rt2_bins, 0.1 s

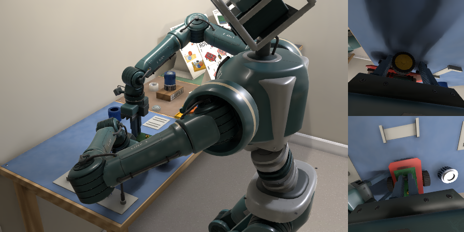R 444 35 97, 2 0 -100, 8 -100 0, 12. L 400 104 33, -1 -54 -84, 100 0 -1, 70. Base. Camera -257 911 745, 47 -75 -47, -85 -52 0

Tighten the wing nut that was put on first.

0 128 128 128 128 128 128 254 128 128 128 128 128 128 93 128 128 128
